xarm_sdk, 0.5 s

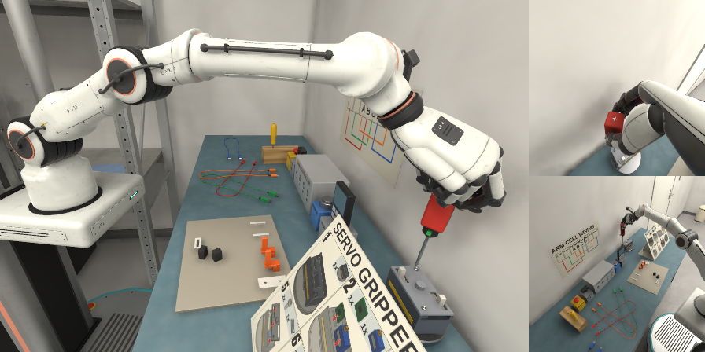R 973 -118 291, 35 40 -85, 74 -67 -1, 36, tips 20 38 177, 33 95 177, 8 96 178, -14 61 79, -31 59 72. Base. Camera 661 -580 518, -7 90 -44, 99 9 4
arm.set_servo_cartesian([973.4, -117.7, 291.2, -179.1, -32.0, 47.6])
arm.set_gripper_position(226)
arm.move_thumb(20.2, 37.8, 176.6)
arm.move_index(33.2, 94.7, 177.2)
arm.move_middle(8.2, 96.0, 177.8)
arm.move_ring(-14.0, 61.3, 79.4)
arm.move_little(-30.9, 59.2, 72.3)
base.move(0.0, 0.0, 0.0)

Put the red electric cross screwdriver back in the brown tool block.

arm.set_servo_cartesian([972.2, -116.2, 314.1, -179.1, -32.1, 47.6])
arm.set_gripper_position(132)
arm.move_thumb(21.2, 64.4, 169.4)
arm.move_index(32.2, 83.6, 174.3)
arm.move_middle(7.7, 80.2, 171.9)
arm.move_ring(-14.2, 61.7, 79.1)
arm.move_little(-30.4, 59.1, 72.4)
base.move(0.0, 0.2, 0.0)
